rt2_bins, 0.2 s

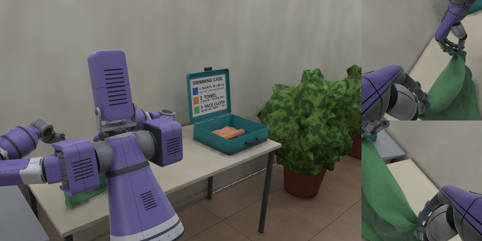R 427 -87 217, 0 -10 -100, 97 25 -3, 0, tips 16 42 123, 21 58 125, 3 56 125, -12 51 122. L 426 117 260, 6 -5 -100, -75 66 -8, 0, tips 15 -52 120, 24 -51 124, 4 -56 125, -13 -51 122. Base. Camera -941 530 922, 73 -60 -33, -63 -78 3

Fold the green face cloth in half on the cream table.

0 128 132 126 129 128 131 255 128 128 128 128 128 128 128 128 128 128 128 128 128 132 127 128 129 128 255 128 128 128 128 128 128 128 128 128 128 128 128 128 128 128
